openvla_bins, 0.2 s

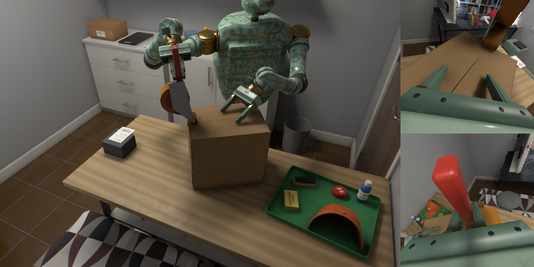R -75 -203 1015, 17 91 -37, -99 16 -6, 22. L 121 -76 1156, -70 71 -6, -55 -48 68, 88. Base. Camera 919, -2 -80 -60

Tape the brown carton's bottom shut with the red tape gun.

133 130 131 128 126 131 0 128 128 128 128 128 128 204 128 128 128
